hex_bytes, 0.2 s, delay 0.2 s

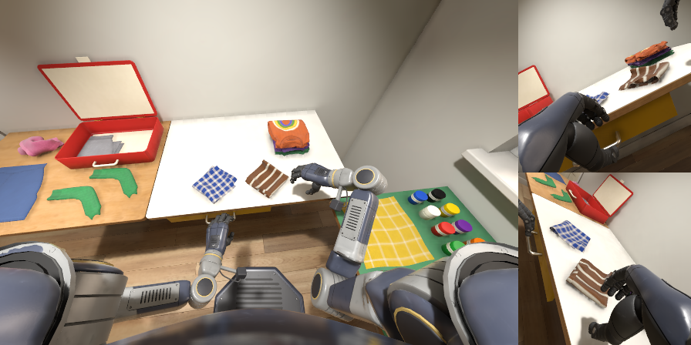R 158 558 336, -19 97 15, -76 -24 61, 52, tips 15 13 125, 21 80 126, 4 81 125, -12 81 121, -27 83 109. L -107 665 217, 20 82 54, 9 54 -84, 42, tips 15 -19 124, 21 -75 126, 4 -75 125, -13 -76 122, -27 -78 110. Base. Head 0 54. Camera 1431, 0 81 58, 100 0 0

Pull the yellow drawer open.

80080080080080080074780080080080080080080080080080080080080080080074781085B88C73880F900800800800800800800800800800800800800800800800800800800800800
